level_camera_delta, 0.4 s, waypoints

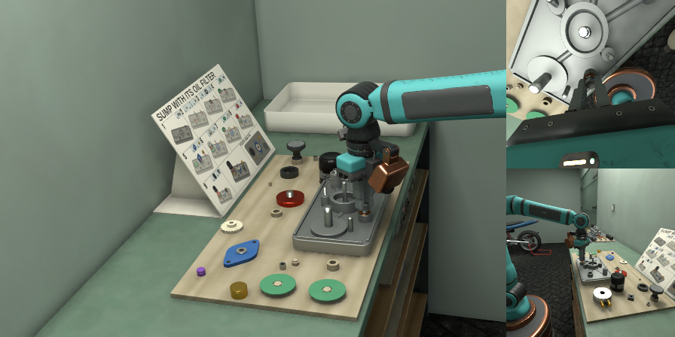R 176 703 1336, 0 100 0, 83 0 56, 16. Camera 788, -4 41 91, 100 10 0

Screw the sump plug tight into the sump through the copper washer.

R500503500500522500484
